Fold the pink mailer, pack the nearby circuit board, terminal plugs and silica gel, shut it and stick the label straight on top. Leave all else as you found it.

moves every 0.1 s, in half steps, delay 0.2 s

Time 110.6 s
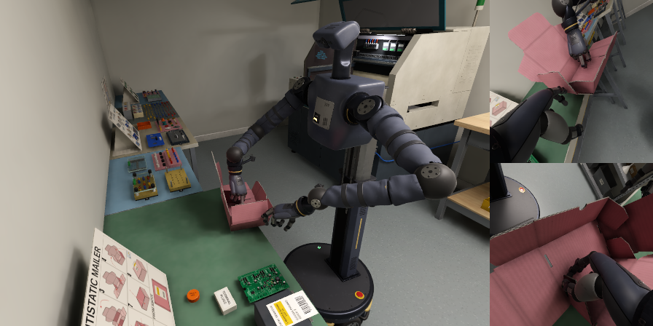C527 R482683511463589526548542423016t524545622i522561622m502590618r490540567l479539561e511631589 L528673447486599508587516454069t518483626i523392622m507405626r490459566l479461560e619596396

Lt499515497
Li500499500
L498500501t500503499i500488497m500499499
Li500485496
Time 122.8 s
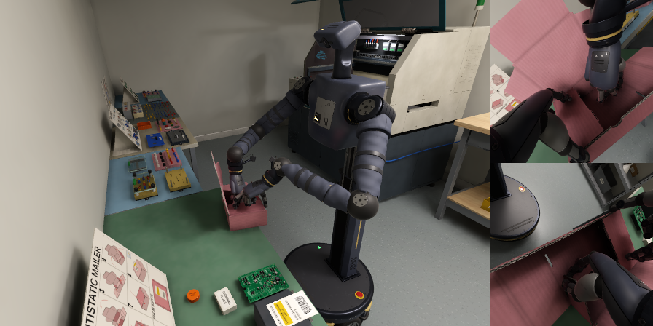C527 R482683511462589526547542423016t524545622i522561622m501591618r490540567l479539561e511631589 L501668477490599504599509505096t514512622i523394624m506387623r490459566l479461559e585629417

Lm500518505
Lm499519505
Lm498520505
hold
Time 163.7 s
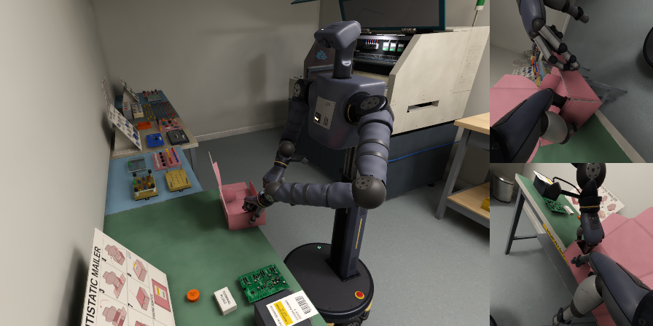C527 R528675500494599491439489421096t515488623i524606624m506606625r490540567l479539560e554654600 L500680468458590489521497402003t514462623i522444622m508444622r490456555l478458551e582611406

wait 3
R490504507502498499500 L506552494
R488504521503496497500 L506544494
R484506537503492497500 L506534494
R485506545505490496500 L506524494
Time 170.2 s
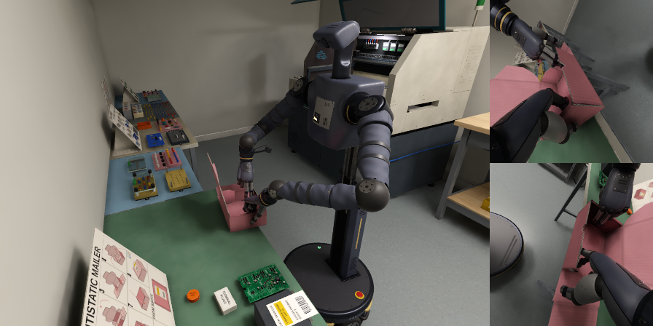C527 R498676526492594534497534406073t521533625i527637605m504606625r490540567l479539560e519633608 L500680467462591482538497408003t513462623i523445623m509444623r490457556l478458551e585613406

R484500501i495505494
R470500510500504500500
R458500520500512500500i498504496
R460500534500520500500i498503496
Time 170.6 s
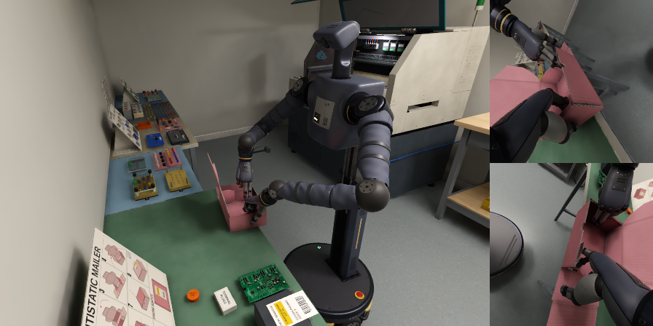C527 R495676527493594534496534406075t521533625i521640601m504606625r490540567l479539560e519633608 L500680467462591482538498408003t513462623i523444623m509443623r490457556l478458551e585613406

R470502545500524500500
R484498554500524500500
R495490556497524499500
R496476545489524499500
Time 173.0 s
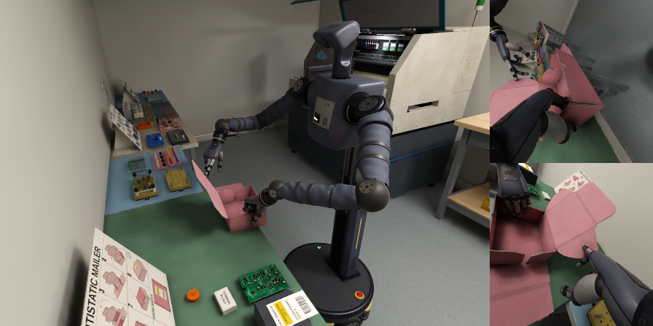C527 R464656537498600496457496410077t521533625i518645595m504606625r490540567l479539560e520625622 L500680467462591482538497408003t513462623i523444623m508444623r490457556l478458551e585613406

R572518540503508497500
R577532551501510497500i499501498
R578538555502510499500
R578542555502512499500
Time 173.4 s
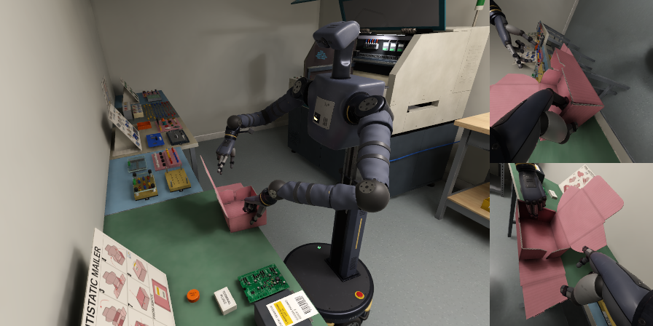C527 R480658546500600499452499412077t521533625i516644596m504606625r490540567l479539560e530622635 L500680467462591482538497408003t513462623i523444623m508444623r490457556l478458551e585613406

R578544553499514498500
R579550548499516498500
R579558542500518500500
R579562538498520501500
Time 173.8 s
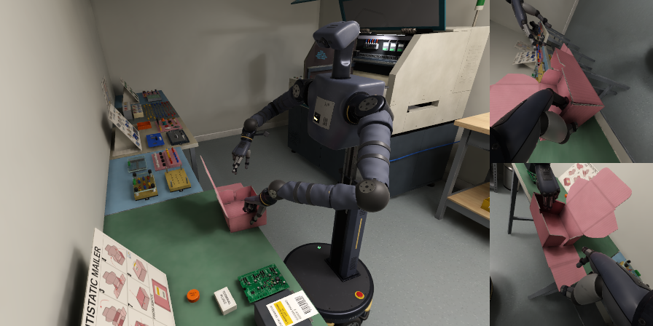C527 R498668558500600499443499418077t521533625i516643597m504606625r490540567l479539560e545612650 L500680467462591482538497408003t513462623i523444623m508444623r490457556l478458551e585613406

R576562534498522501500
R561552527498520501500
R543538518500514500500
R522522510
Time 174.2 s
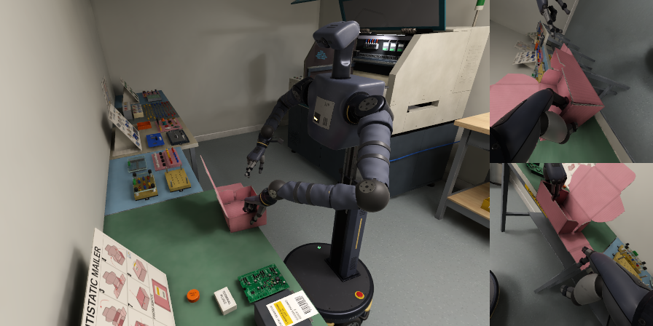C527 R514680566498600497431496428077t521533625i516643597m504606625r490540567l479539560e562611656 L500680467462591482538497408003t513462623i523444623m508444623r490457556l478458551e585613406

R505510503502502499500
hold
R495502497500500500500
hold
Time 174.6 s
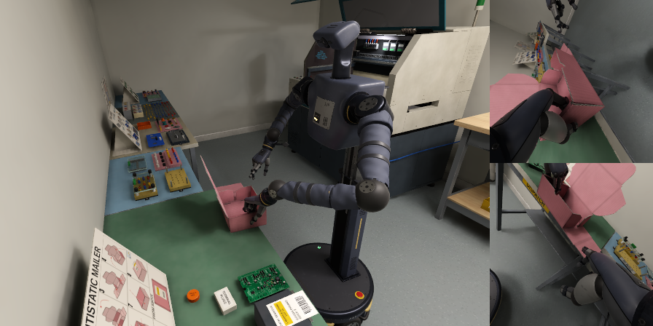C527 R518682567498600497429496430077t521533625i516643597m504606625r490540567l479539560e567612656 L500680467462591482538497408003t513462623i523444623m508444623r490457556l478458551e585613406

hold
Ri507502499
Ri508493509
Ri507491510
Ri503492508
hold
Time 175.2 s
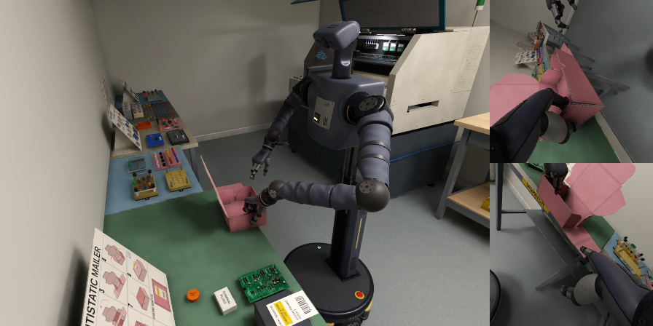C527 R518683567498600497429496430073t521533625i524637605m504606625r490540567l479539560e567612656 L500680467462591482538497408003t513462623i523444623m508444623r490457556l478458551e585613406

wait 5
Lt503480492i499506497m498509496
Lt500499500i500501500m500501500
Lt500501500i500498500m500499500
Lt500502499i500497500m501497500
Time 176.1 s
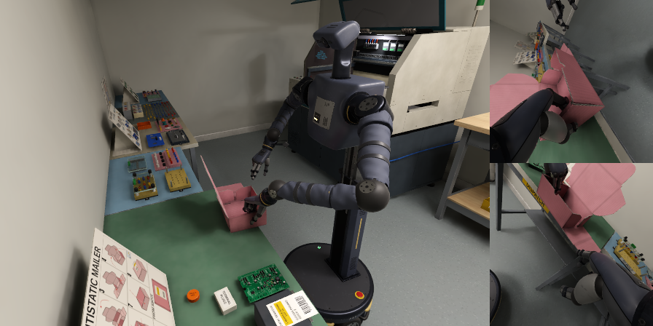C527 R518683567498600497429496430071t521533625i524631610m504606625r490540567l479539560e567612656 L500680467462591482538497408004t513463623i523444622m508444623r490457555l478458551e585613406

Lt501502499i500496500m501496500r500500501
Lt501509500i500492501m500493500r500502503l500501501
Lt502517501i501485503m501485502r500502508l500501503
Lt502525501i501479503m500481502r500502512l501502506
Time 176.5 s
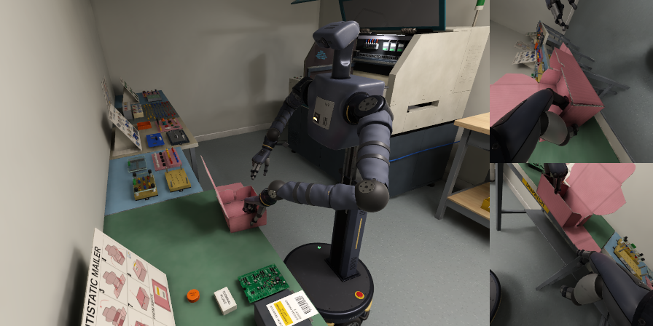C527 R517683567498600497429496430071t521533625i524631610m504606625r490540567l479539560e567612656 L500680467462591482538497408012t513467623i523441623m509440623r490457554l478458551e585613406

Lt502524501i501475503m499478502l501501505
Lt500526501i500472501m497472501r500501511l501500502
Lt500519500i500479499m497476500r500500510l501500502
L502532493499500490500m498482499r500500510
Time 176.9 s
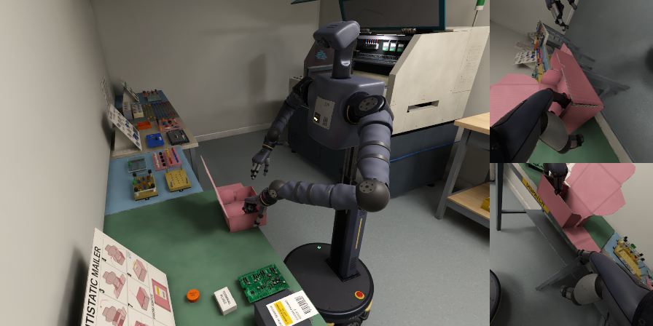C527 R518682567498600497429496430071t521533625i524631610m504606625r490540567l479539560e567612656 L501680467461590482538498408063t515494624i524414627m509416626r490459558l478460556e586613406

L498528494497500484500t500507498i500494498r500500511l500500502
R494504500500500500500 L494524496493500477500r500500512l500500502e463490510
R488510502499498503500 L490518495490500468500t500503499r500499513
R479526507494498506500 L487512494487500460500r499498514
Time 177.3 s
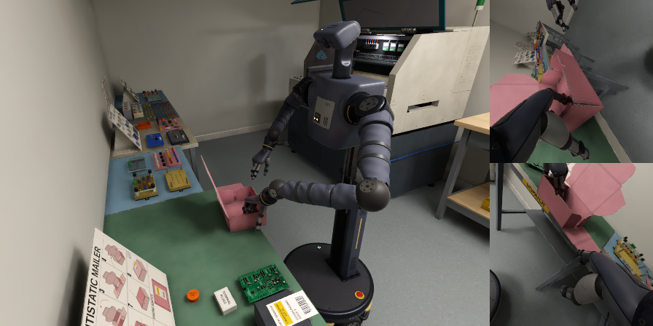C527 R518682567497600497429496430071t521533625i524631609m504606625r490540567l479539560e567612656 L501679467465592481538495408096t515510624i524398626m506394625r490461561l478460558e583612406

R464550514489498510500 L486508494487502458500r499497514l501500501
R456568514485498513500 L487504494489502459500r499496513
R457574503487502513500 L487498494490500461500r500497505l500501501
R461564489490504509500 L489488499490500470500r500501492
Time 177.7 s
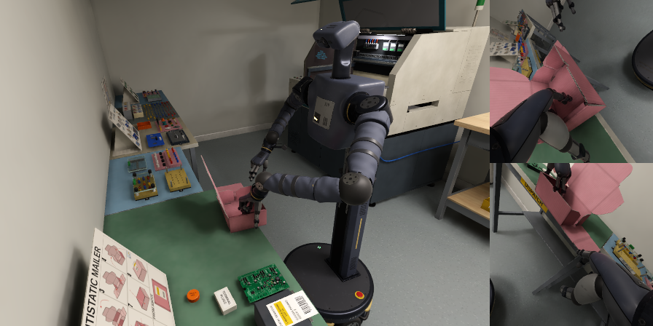C527 R512690569492599491431487429071t521533625i525632609m504606625r490540567l479539560e570615654 L499679466489595472533477409096t515512623i524396625m506394625r490460574l479460559e569608411

R458538480 L495496504493502479500r500502490
R457506478499500503500 L499508503496500489500r500502492
R465476484500498500500 L498518501499500496500
R475454493502494499500 L499522498
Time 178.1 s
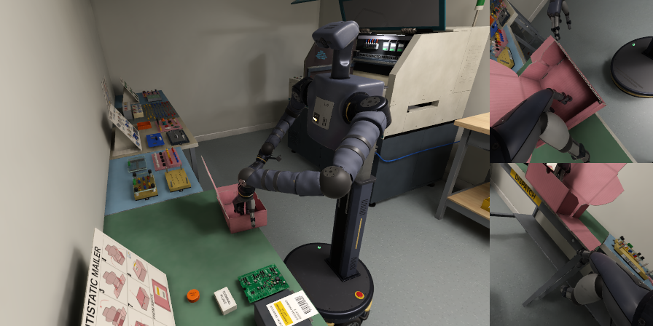C527 R502701566486598485431479431071t521533625i525632609m504606625r490540567l479539560e566624648 L498678466508594467527466410096t515512623i524396625m506394625r490460568l478461560e561607417

R480436496502486499500 L502520499
R480430496503476497500i501506494 L503522497
R477432493503470497500i500506494 L503522495m500496501
R473436488505468496500e418418507 L503522495
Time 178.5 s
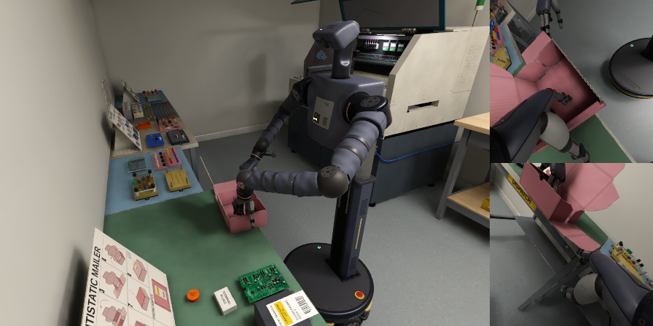C527 R497690565487598485436480425071t521533625i525631610m504606625r490540567l479539560e553612653 L498681467507594468527467410096t515512623i524396625m506397624r490460567l478461560e561608417

R472440479505466496500i499506494e438444497 Li500498499m500494501
R476442470503464497500i499506494 Li500497499m500492501
R480446462501464497500i499506494 Lm500491501
R482452456499464498500i500506494 Li500496499m500489501
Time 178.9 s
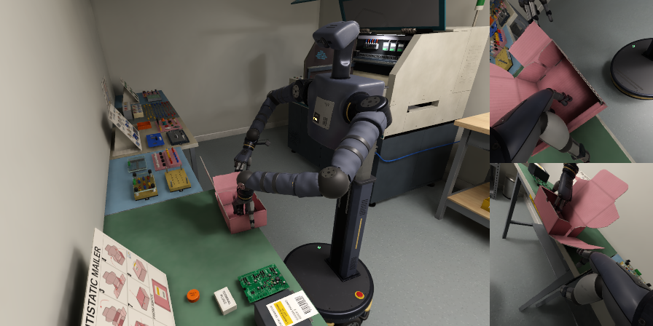C527 R492677562493599487456485411072t521533625i524634607m504606625r490540567l479539560e538599653 L497681467507595469528469409096t515512623i524397625m506399625r490460567l478461560e562608417

R481462447497464499500i502506494
R483470440496464499500i503506494 Li499500500m500487500
R484478436492466501500i504505494 Li500499500
R485484440492468501500i504503497 Li500499500m499486499
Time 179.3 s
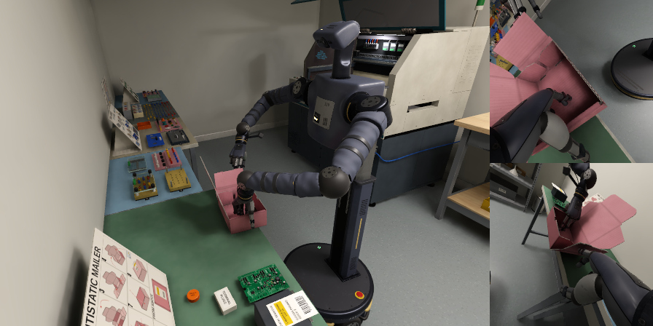C527 R489667552497599485482485403074t521533625i524638604m504606625r490540567l479539560e531605647 L497681467506595469528469409096t515512623i524394624m507399626r490460567l478461560e562608417

R487490452494476500500 Lm499485499
R490494470496484499500 Lm499484498
R493498485i502502498
Lm499483498
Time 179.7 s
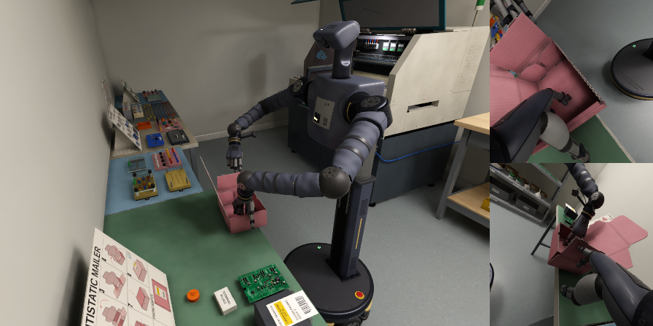C527 R487663540501598480503480402075t521533625i528640601m504606625r490540567l479539560e525612638 L497681467506595470528469409096t515512623i523395624m507398626r490460567l478461560e562608417

Ri502502497 Lm499482497
Ri503502497
Lm499481497
hold
R496504501i503503496 Lm498480496
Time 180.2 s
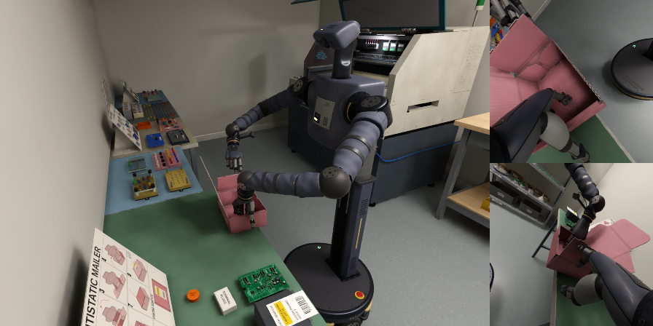C527 R486663539501598479504479402075t521533625i531640601m504606625r490540567l479539560e525613638 L498680466506595470528469409096t515512623i523395625m507397626r490460567l478461560e562608417

hold
R496504501i503503496 Lm498479496
Lm498479495
Ri503502497
Ri503502497 Lm498478495
Lm498478495
Ri502503496
Ri503503496 Lm498478495
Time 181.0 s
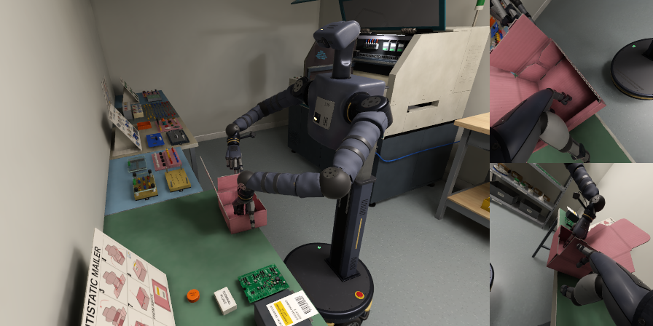C527 R487663540501598479504479402075t521533625i535641600m504606625r490540567l479539560e525613638 L498680466506595470528469409096t515512623i523395625m506396625r490460567l478461560e562608417

Lm498477494
hold
R495502497i502501498
R493502490496494501500i502501498 Lm498477494
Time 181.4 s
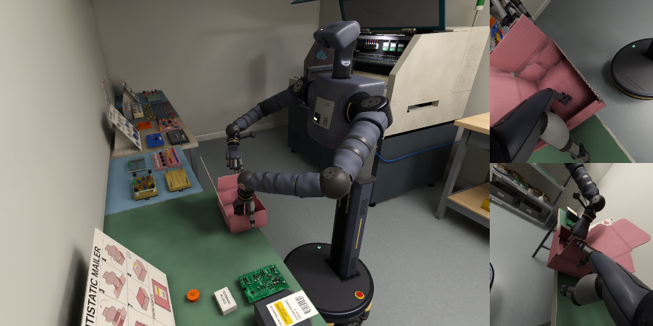C527 R487663540501598479504479402077t521533625i537643596m504606625r490540567l479539560e525613638 L498680466506595469528469409096t515512623i523395625m506395625r490460567l478461560e562608417

R491504480494490500500i503501497 Lm498477494
R488506468490484501500
R485508459487480504500i503502496
R485508454484480503500
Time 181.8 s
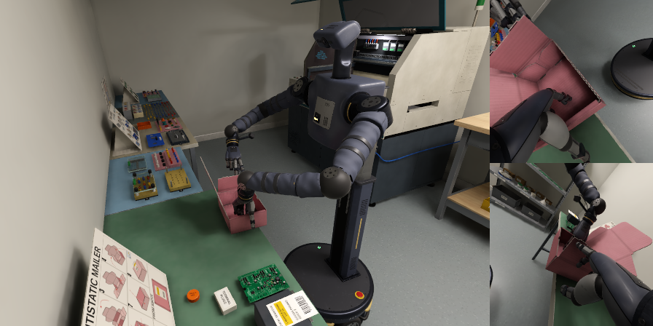C527 R486664535502597475512475404076t521533625i540642598m504606625r490540567l479539560e523616634 L498680466506595469528469409096t515512623i523395625m506395625r490460567l478461560e562608417

R485510454484482503500
R490518457486484502500 Lm498476494
R495524459486488502500
R499530465488494502500
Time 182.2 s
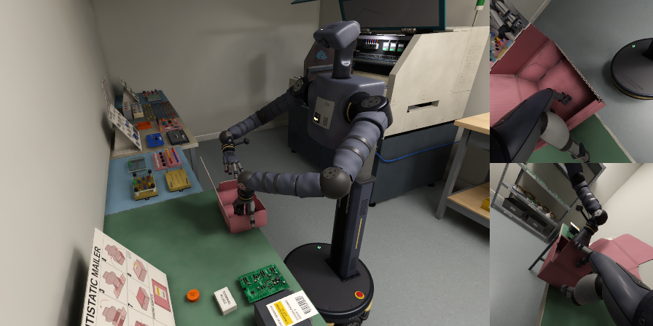C527 R484665525504593464526464410075t521533625i542641598m504605625r490540567l479539560e521623625 L498680466506595469528469409096t515512623i523395625m506395625r490460567l478461560e562608417

R500536468492498501500m499506500
R500538473496500501500m498509500
R499536477504502505500m498509500 Lm498476493
R501526479514504510500
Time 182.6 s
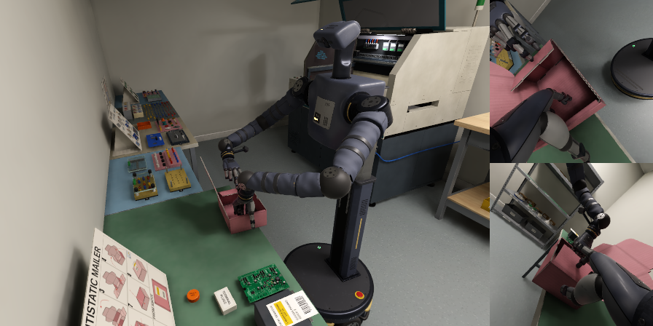C527 R485671518504590457529458414077t521533625i542642597m504609625r490540567l479539560e522629618 L498680466506595469528469409096t515512623i523395625m506395625r490460567l478461560e562608417

R503514476522504516500m501498500
R501512483522504522500m502491501e480478502
R501512489519506527500m503492501e485480507
R501512496520506529500
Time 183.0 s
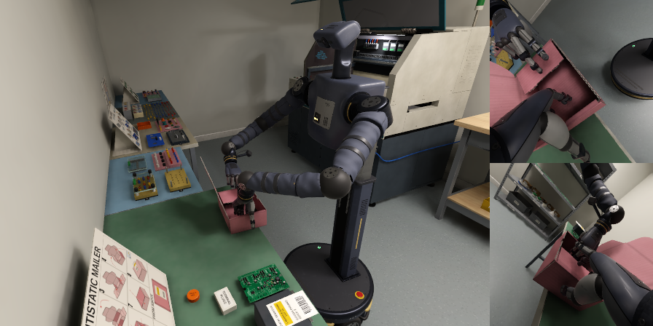C527 R485675514492595469531473409078t521533625i542642597m503610625r490540567l479539560e519627617 L498681466506595469528469409096t515512623i523395625m506394625r490460567l478461560e562608417

R501512497520504529500m501497500
R499514498521502527500 Lm498477494
R499516496524500524500
R497516497528500521500
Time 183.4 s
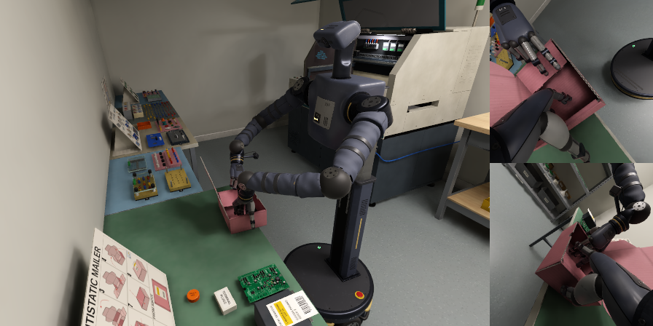C527 R486677513470594483532493405076t521533625i542642597m504606625r490540567l479539560e517626617 L498681466506595469528469409096t515512623i523395625m506394625r490460567l478461560e562608417

R494514496529500518500 Lm498478495
R492514496525500513500
R493512498520500508500
hold
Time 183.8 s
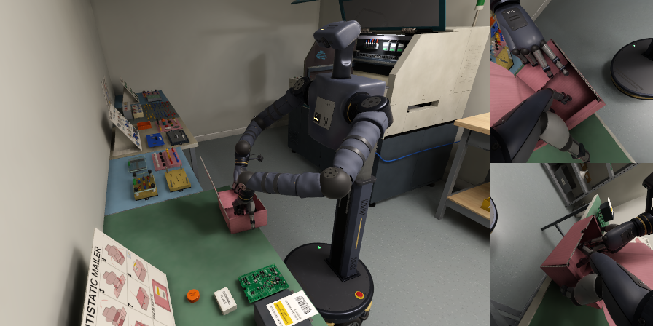C527 R486679513457591501531516406075t521533625i542642597m505606625r490540566l479539560e515627611 L498681466506595469528469409096t515512623i523395625m506394625r490460567l478461560e562608417

hold
R494506502502500499500
hold
Lm498478495
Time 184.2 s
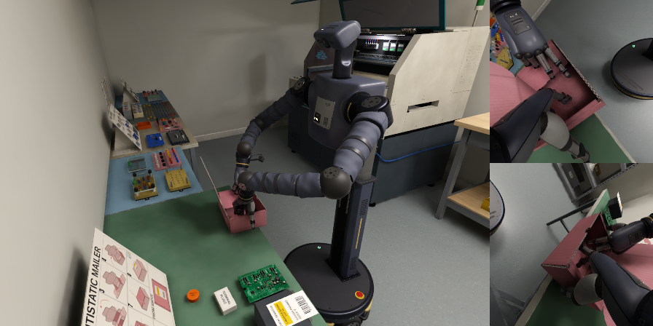C527 R485679513455589505531521407075t521533625i542642597m505605625r490540566l479539560e514627609 L498681466506595469528469409096t515512623i523395625m506394625r490460567l478461560e562608417

Ri488503498m500491500
Ri485488514m499484501
Ri485490512 Lm498479495
Ri492486513
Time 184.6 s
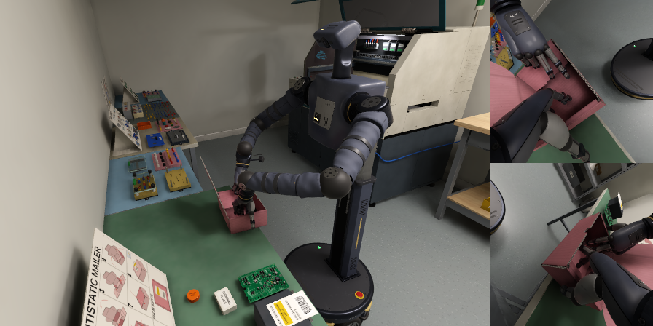C527 R485680513455589505531521407072t521533625i531640601m504600625r490540566l479539560e514627609 L498680466506595470528469409096t515512623i523395625m506393625r490460567l478461560e562608417

Ri496484511
Rt501502499i501483510
Rt501503499i503482509 Lm498482496
Rt500504498i502481507 Lr501500499
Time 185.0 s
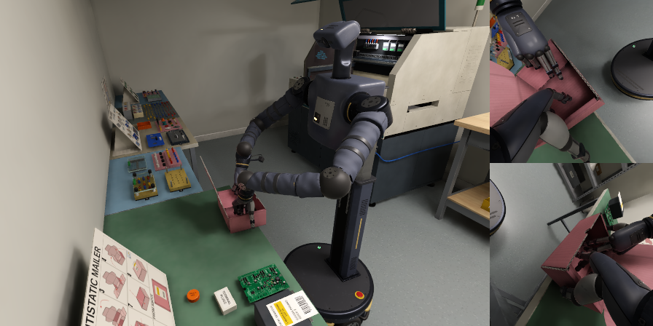C527 R485680513456589505531521407059t521532625i524617619m504594626r490540566l479539560e514627609 L498680466506595470528469409096t515512623i523395625m506392625r490460567l478461560e562608417

Rt500505499i500481506
Rt499508497i499481504 Lm498483496
Ri499480503m500495499 Lm499483496
Ri499480502
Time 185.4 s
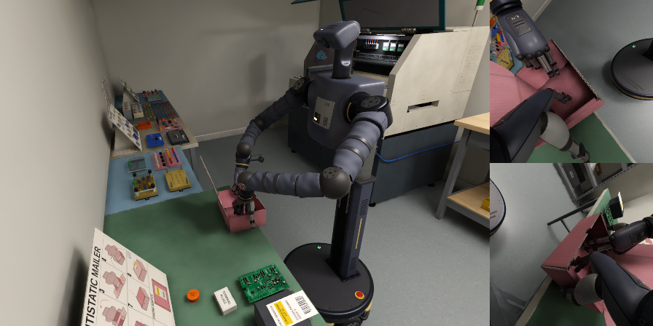C527 R485680513456589506531521407045t520534624i526596627m504590626r490540566l479539560e514627609 L498680466506595470528469409096t515512623i523395625m506392625r491460566l478461560e562608417

Ri498480500 Lr499500499
Lm499484497
Lr499500500
Ri498481497
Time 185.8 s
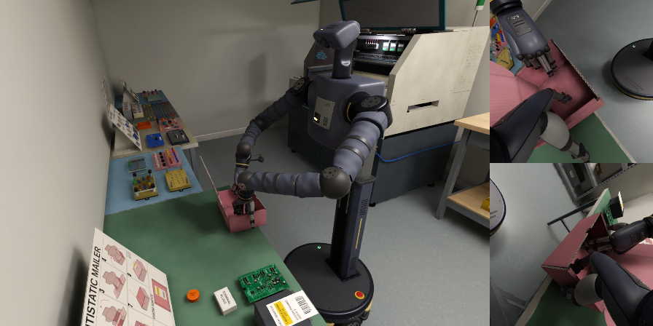C527 R485680513456589506531521407033t520534624i524577629m504587625r490541566l479539560e514627609 L497680466506595470528469409096t515512623i523395625m506392625r490460565l478461560e562608417

R497500499
Ri498482497 Lm499485497
Rt500509497i498486498
Ri498488498
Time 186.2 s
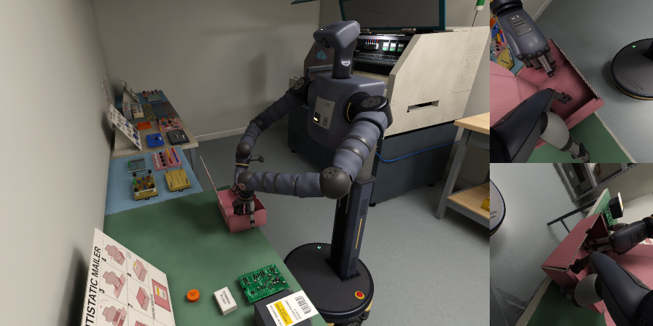C527 R485680513456589505531521407032t520532624i523573629m504587625r490540566l479539560e514627609 L497680466506595470528469409096t515512623i523395625m506392625r490460566l478461560e562608417

Lr501500500
Rt495496500i501484496m503495500 Lm499486498
R496498499497500499500
R496498501495500497500t495496500m502495500
R496500506495500497500t497498500i499490498m500495500 Lr499500500
R496500506496500499500i498492498m500495500 Lm499487498
R496500506495500497500m500495500
